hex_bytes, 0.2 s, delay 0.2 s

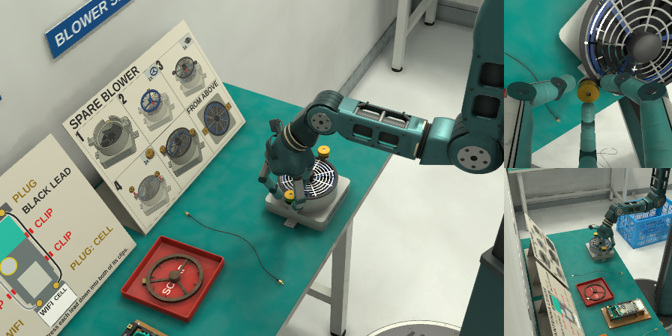R 14 987 912, -1 100 0, 97 1 -22, 35, tips 0 -26 152, 22 13 152, -22 13 152. Camera 1076, -5 70 71, 100 7 0

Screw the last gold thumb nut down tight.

7FA7F47F380481B5EDC10800800800800800800800800800
